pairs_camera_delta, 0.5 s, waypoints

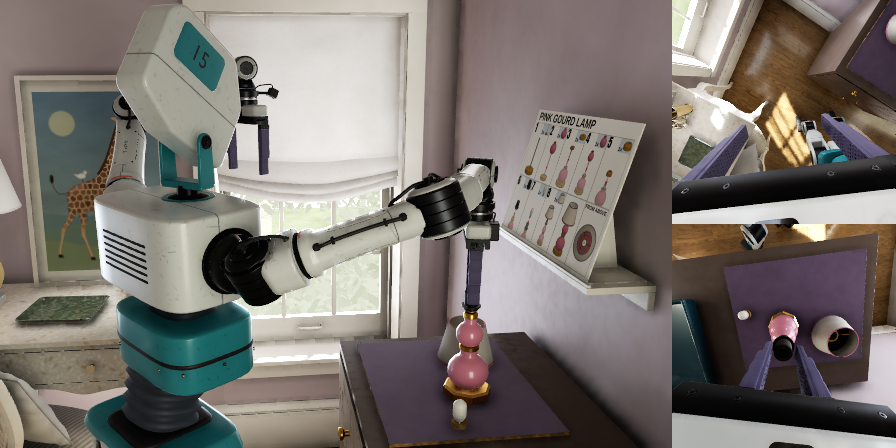R 288 149 1268, 0 97 25, 15 -24 96, 39. L -237 -153 1624, 0 97 24, 70 17 -70, 128. Base. Camera 1544, 0 -97 -25

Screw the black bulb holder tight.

R: position x=+0 y=+0 z=+0 rotation rx=-0.3 ry=-58.7 rz=-14.8 | L: position x=+0 y=+0 z=+0 | base forward=+0 left=+0 turn_left=+0.0
